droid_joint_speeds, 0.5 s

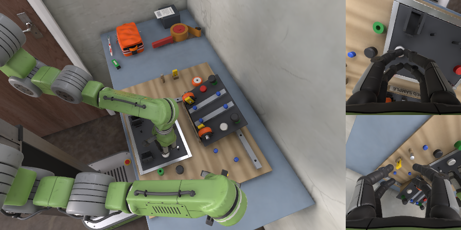R joints 25 -10 87 32 63 -128 -112, 537 -325 177, 21 23 -95, -74 67 0, 40, tips 18 -28 146, 18 28 146, -18 28 146, -18 -28 147. L joints -38 -3 86 7 45 -115 1, 420 -102 83, -13 -5 -99, -26 96 -1, 0, tips 18 6 147, 18 -7 148, -18 -6 147, -18 9 147. Torso joints 717. Base. Camera 409 -405 856, 11 48 -87, 93 -35 -8

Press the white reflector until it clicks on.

[0.00, 0.00, 0.00, 0.00, 0.00, 0.00, 0.00, 0.68, 0.000, 0.000, 0.000, 0.000, 0.000, 0.000, 0.000, 0.000, 0.000, 0.000, 0.000, 0.000, -0.08, -0.13, 0.15, -0.10, -0.32, 0.26, 1.23, 1.00, 0.000, -0.005, -0.002, 0.000, 0.010, -0.004, 0.000, 0.011, -0.005, 0.000, -0.008, -0.003, 0.000, 0.000, 0.000, 0.000]
